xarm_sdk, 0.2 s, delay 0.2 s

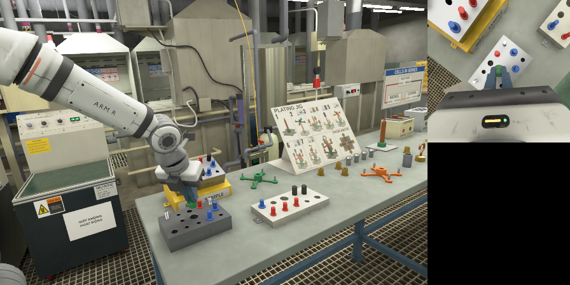R 489 -7 106, 39 18 -90, 43 -90 0, 11. Base. Camera 139 -493 415, 66 71 -26, 71 -70 -9
arm.set_servo_cartesian([489.1, -6.8, 106.4, -179.8, -25.3, 25.2])
arm.set_gripper_position(86)
base.move(0.0, 0.0, 0.0)

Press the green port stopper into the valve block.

arm.set_servo_cartesian([488.3, -7.1, 93.5, -179.9, -25.3, 25.2])
arm.set_gripper_position(1)
base.move(-0.1, 0.0, 0.0)
